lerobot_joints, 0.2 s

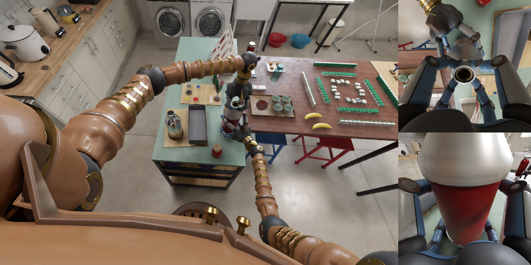R joints 20 5 -30 70 102 -33 29, 753 -3 89, 74 66 -15, 39 -60 -70, 145, tips 0 -84 179, 78 4 179, 5 81 179, -81 -4 179. L joints 17 68 -86 74 68 -88 23, 751 -5 249, 0 0 -100, -83 56 0, 48, tips 0 33 177, 34 1 177, 0 -35 178, -33 0 177. Torso joints 551. Base. Head 16 59. Camera 103 19 979, 48 14 -86, 28 -96 0
{"right_j1.pos": 20.3, "right_j2.pos": 5.4, "right_j3.pos": -30.3, "right_j4.pos": 69.5, "right_j5.pos": 101.7, "right_j6.pos": -32.7, "right_j7.pos": 28.9, "right_grip.pos": 74, "right_thumb_x.pos": 0.0, "right_thumb_y.pos": -84.3, "right_thumb_z.pos": 178.8, "right_index_x.pos": 78.0, "right_index_y.pos": 4.0, "right_index_z.pos": 179.0, "right_middle_x.pos": 5.1, "right_middle_y.pos": 80.5, "right_middle_z.pos": 178.9, "right_ring_x.pos": -80.5, "right_ring_y.pos": -4.2, "right_ring_z.pos": 178.9, "left_j1.pos": 16.6, "left_j2.pos": 68.1, "left_j3.pos": -85.9, "left_j4.pos": 74.4, "left_j5.pos": 67.6, "left_j6.pos": -87.9, "left_j7.pos": 23.3, "left_grip.pos": 24, "left_thumb_x.pos": 0.0, "left_thumb_y.pos": 32.7, "left_thumb_z.pos": 176.9, "left_index_x.pos": 33.6, "left_index_y.pos": 1.1, "left_index_z.pos": 177.5, "left_middle_x.pos": -0.4, "left_middle_y.pos": -34.6, "left_middle_z.pos": 177.5, "left_ring_x.pos": -33.5, "left_ring_y.pos": 0.2, "left_ring_z.pos": 177.5, "t1.pos": 551.1, "forward.pos": 0.0, "left.pos": 0.0, "turn_left.pos": 0.0, "pan.pos": 16.4, "tilt.pos": 59.4}

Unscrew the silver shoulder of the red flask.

{"right_j1.pos": 20.2, "right_j2.pos": 5.3, "right_j3.pos": -30.1, "right_j4.pos": 69.0, "right_j5.pos": 103.6, "right_j6.pos": -33.0, "right_j7.pos": 26.7, "right_grip.pos": 67, "right_thumb_x.pos": 2.0, "right_thumb_y.pos": -68.5, "right_thumb_z.pos": 179.9, "right_index_x.pos": 52.0, "right_index_y.pos": -15.1, "right_index_z.pos": 176.0, "right_middle_x.pos": -14.8, "right_middle_y.pos": 53.5, "right_middle_z.pos": 175.9, "right_ring_x.pos": -54.5, "right_ring_y.pos": 14.8, "right_ring_z.pos": 175.9, "left_j1.pos": 16.4, "left_j2.pos": 66.7, "left_j3.pos": -83.7, "left_j4.pos": 74.1, "left_j5.pos": 65.8, "left_j6.pos": -89.4, "left_j7.pos": 46.5, "left_grip.pos": 17, "left_thumb_x.pos": 0.0, "left_thumb_y.pos": 16.0, "left_thumb_z.pos": 168.7, "left_index_x.pos": 6.9, "left_index_y.pos": -2.9, "left_index_z.pos": 163.5, "left_middle_x.pos": -1.4, "left_middle_y.pos": -7.7, "left_middle_z.pos": 163.6, "left_ring_x.pos": -6.8, "left_ring_y.pos": 1.8, "left_ring_z.pos": 163.4, "t1.pos": 551.7, "forward.pos": 0.0, "left.pos": 0.1, "turn_left.pos": 0.0, "pan.pos": 16.4, "tilt.pos": 59.4}
